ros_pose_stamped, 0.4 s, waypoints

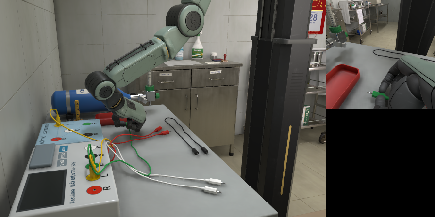R 449 1 19, 18 -53 -83, -98 -19 -9, 0, tips 22 41 128, 24 68 131, 8 52 82, -14 49 73. Base. Camera 470 1000 385, -15 -95 -29, -99 15 0
pose: {position: {x: 0.4493, y: 0.0011, z: 0.0192}, orientation: {x: 0.729, y: -0.619, z: 0.250, w: 0.153}}
gripper: {position: 0.0000}
thumb: {thumb_x: 0.0223, thumb_y: 0.0411, thumb_z: 0.1284}
index: {index_x: 0.0244, index_y: 0.0676, index_z: 0.1311}
middle: {middle_x: 0.0083, middle_y: 0.0520, middle_z: 0.0817}
ring: {ring_x: -0.0136, ring_y: 0.0487, ring_z: 0.0727}
base: {forward: 0.0000, left: 0.0000, turn_left: 0.000}

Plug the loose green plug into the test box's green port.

pose: {position: {x: 0.4482, y: 0.0009, z: 0.0232}, orientation: {x: 0.728, y: -0.619, z: 0.252, w: 0.154}}
gripper: {position: 0.0002}
thumb: {thumb_x: 0.0232, thumb_y: 0.0449, thumb_z: 0.1264}
index: {index_x: 0.0254, index_y: 0.0627, index_z: 0.1281}
middle: {middle_x: 0.0083, middle_y: 0.0531, middle_z: 0.0771}
ring: {ring_x: -0.0137, ring_y: 0.0503, ring_z: 0.0686}
